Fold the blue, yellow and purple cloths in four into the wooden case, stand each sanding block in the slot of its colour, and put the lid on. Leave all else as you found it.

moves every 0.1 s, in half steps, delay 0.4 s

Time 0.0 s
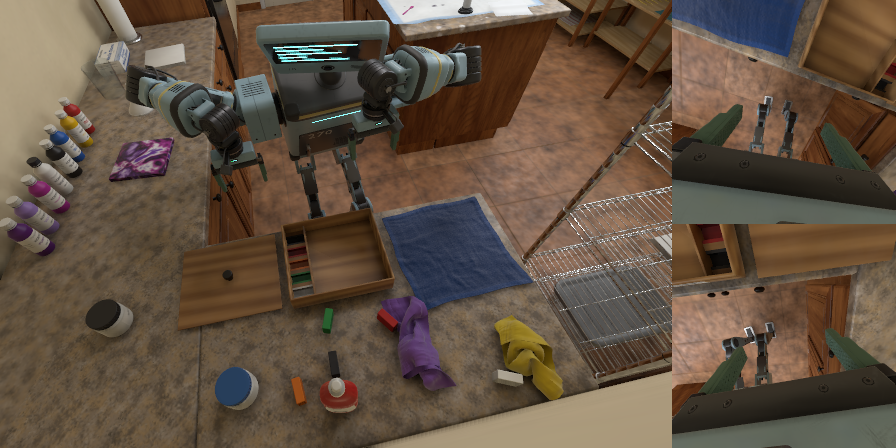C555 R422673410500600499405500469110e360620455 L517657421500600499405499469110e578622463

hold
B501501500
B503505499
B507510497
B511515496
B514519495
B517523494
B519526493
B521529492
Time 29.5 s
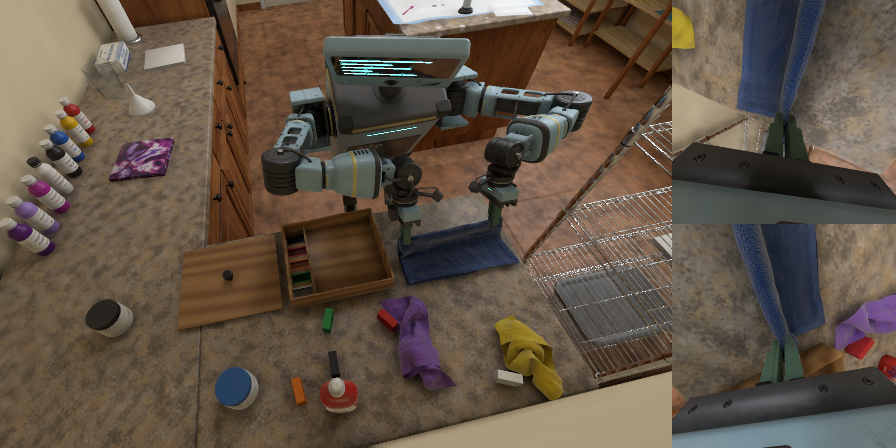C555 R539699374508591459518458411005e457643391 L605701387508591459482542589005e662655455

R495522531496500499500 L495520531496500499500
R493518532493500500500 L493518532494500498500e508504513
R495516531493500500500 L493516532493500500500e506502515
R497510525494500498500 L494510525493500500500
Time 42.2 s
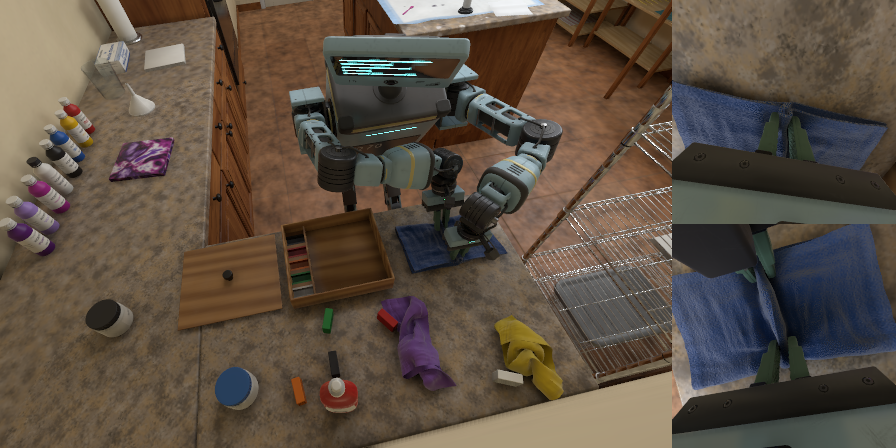C555 R570710392508592463402500480012e491644394 L577711365500600499402500481015e629655423

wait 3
R500498500502500501496 L502496501500500500495
R500486500 L502486501
R502470501501500498497 L500472500500500500496
R500458503 L499458502
R500452503500500500497 L498452503498500499497
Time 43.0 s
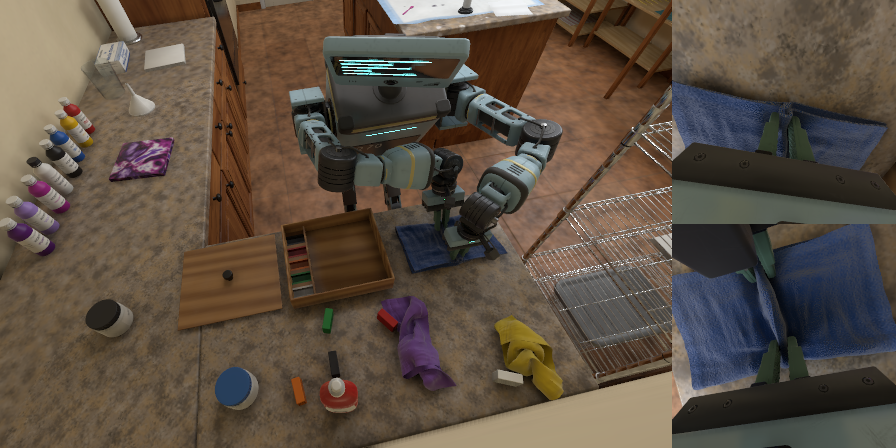C555 R570710392507593463402500480012e492644394 L577711366500600499402500481014e629655423

R500452503 L499454502
R502454504e500472510 L500456503500500500497
R500454503 L499454502500500500504
R502454504 L499454502
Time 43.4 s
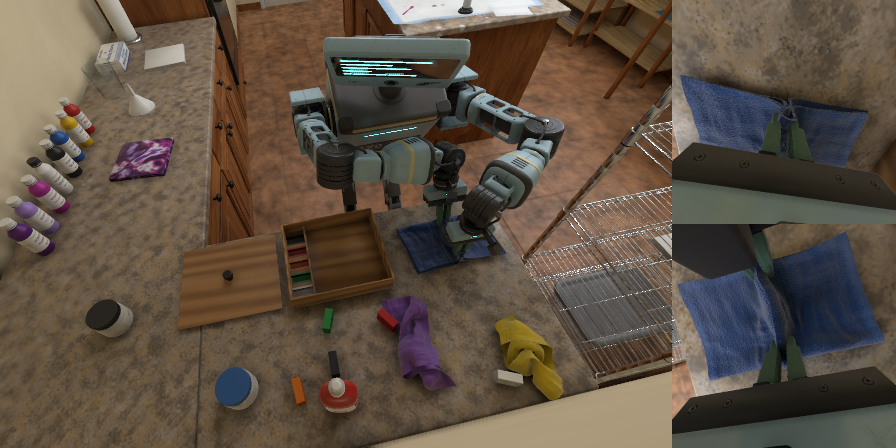C555 R570702392508593464402501480009e491642394 L577703366500600499402500481009e629652423

R500452503 L499456502498500499500e494472505
R500454503 L500456503
R500454503 L500454503
R502454504 L499454502
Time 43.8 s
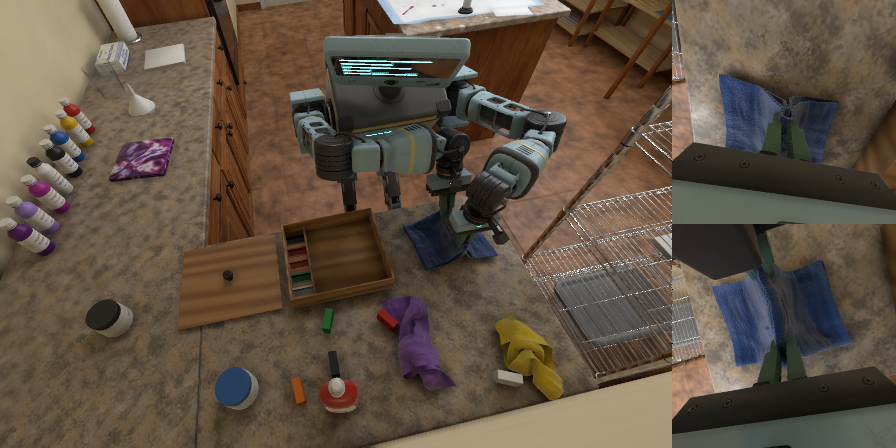C555 R570691393508593463402501480009e490635397 L577692366500600498402500481009e628646424

R502454504 L499454502498500499500
R500454503e500474513 L499456502
R500454503e502474514 L499456502497500500500
R500454503e500478513 L499456502
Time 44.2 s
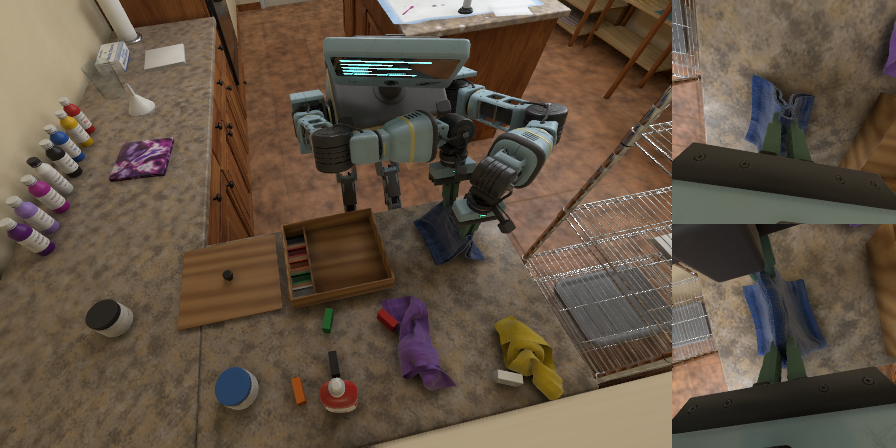C555 R570682393508593463402501480009e490632398 L577683367501600498402500480009e627642425

R500456503502500501500 L499456502
R500462503 L499464502498500499500
R502474501 L500476500
R502486501 L500488500
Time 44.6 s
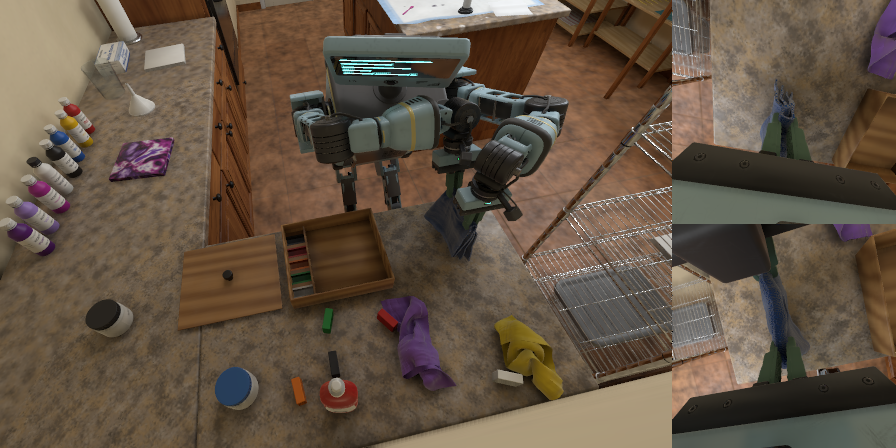C555 R570671394508593463402500480009e490627401 L577673368501600496402500480009e626637426

hold
hold
hold
hold
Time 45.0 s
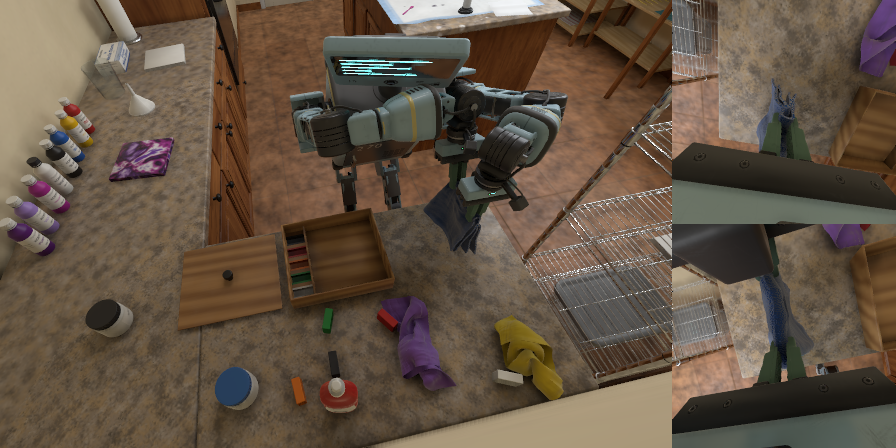C555 R571664395507593464402500480009e490624403 L577666368501600496402500480009e624634426

hold
L501502498
hold
hold
